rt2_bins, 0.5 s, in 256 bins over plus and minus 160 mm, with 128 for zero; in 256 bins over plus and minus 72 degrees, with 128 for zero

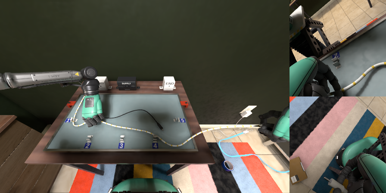R 343 -432 91, 53 0 -85, -85 -1 -53, 0, tips 18 36 106, 19 57 107, 6 45 63, -10 43 56, -22 41 51. L 403 233 16, -1 0 -100, 99 13 -1, 0, tips 18 -37 107, 19 -51 108, 6 -44 68, -10 -40 60, -21 -40 54. Base. Head 0 35. Camera 171 0 430, 69 0 -72, 0 -100 0

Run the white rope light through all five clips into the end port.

0 124 116 128 128 129 128 254 128 128 128 128 128 128 128 128 128 128 128 128 128 128 128 116 137 135 128 128 121 255 128 128 128 128 128 128 128 128 125 128 127 126 127 127 126 128 128 128 128 128
